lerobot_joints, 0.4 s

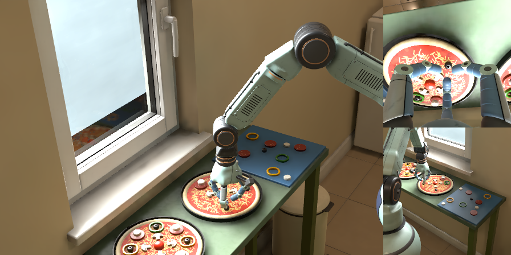R joints -21 45 92 -5 36 -19, 494 197 44, 1 0 -100, 72 69 0, 22, tips 0 -20 132, 16 9 133, -16 9 132. Torso joints 285. Base. Camera -81 1436 1097, 42 -76 -50, -89 -46 -5
{"j1.pos": -20.8, "j2.pos": 45.0, "j3.pos": 92.2, "j4.pos": -4.8, "j5.pos": 35.7, "j6.pos": -19.1, "grip.pos": 16, "thumb_x.pos": 0.0, "thumb_y.pos": -20.4, "thumb_z.pos": 132.4, "index_x.pos": 15.9, "index_y.pos": 8.9, "index_z.pos": 132.5, "middle_x.pos": -16.1, "middle_y.pos": 9.1, "middle_z.pos": 132.4, "t1.pos": 284.5, "forward.pos": 0.0, "left.pos": 0.0, "turn_left.pos": 0.0}

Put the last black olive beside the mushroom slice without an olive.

{"j1.pos": -13.4, "j2.pos": 41.6, "j3.pos": 97.1, "j4.pos": -3.3, "j5.pos": 33.7, "j6.pos": -28.9, "grip.pos": 23, "thumb_x.pos": 0.0, "thumb_y.pos": -24.8, "thumb_z.pos": 132.2, "index_x.pos": 21.7, "index_y.pos": 12.2, "index_z.pos": 132.8, "middle_x.pos": -22.0, "middle_y.pos": 12.4, "middle_z.pos": 132.7, "t1.pos": 284.5, "forward.pos": 0.0, "left.pos": -0.2, "turn_left.pos": 0.0}
